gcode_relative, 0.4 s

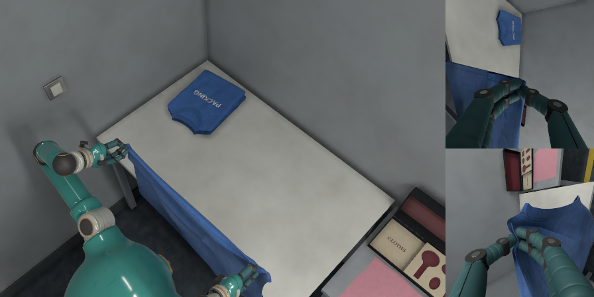R 298 -313 503, 86 0 -52, -52 1 -86, 0, tips 0 -12 144, 12 1 147, -12 3 146. L 297 307 501, 86 -1 -51, 51 0 86, 0, tips 0 6 145, 12 -5 146, -12 -6 146. Base. Camera -65 -561 1801, 39 40 -83, 71 -70 0

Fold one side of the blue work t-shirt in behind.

T1 G91 G1 X-1.9 Y-0.1 Z-20.7 A0.1 B1.1 C0.0 S0.1
T2 G91 G1 X-1.3 Y0.7 Z-20.9 A0.0 B1.4 C0.1 S0.0
